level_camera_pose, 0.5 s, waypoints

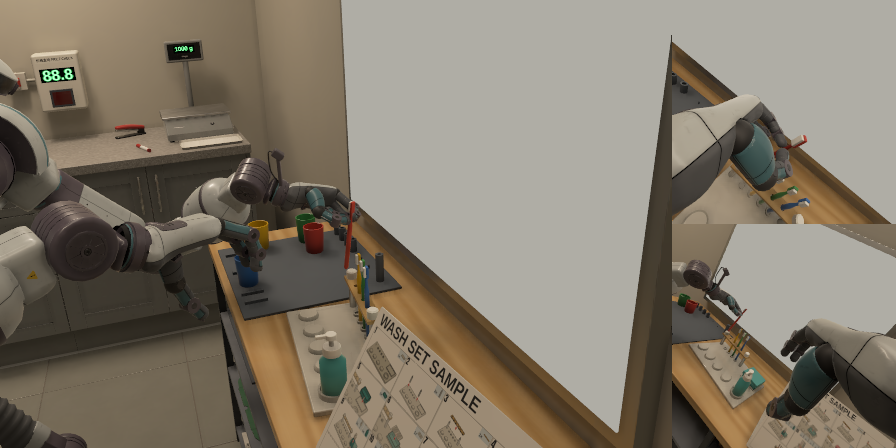R -191 415 845, 34 89 31, 67 -46 58, 85, tips 21 5 153, 33 111 155, 9 111 154. L 8 515 1330, 67 44 -60, -59 -17 -79, 0, tips 24 -45 134, 28 -68 136, 9 -56 79. Base. Camera 762, -2 36 93, 100 5 0
R452604461534589531567454558085t500500500i500500500m500500500 L502629582567544440441483421000t500500500i500500500m500500500 B500500500

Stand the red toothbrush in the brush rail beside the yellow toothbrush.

Rm500501500 L503634580574534442444485419000t501494497i500506496
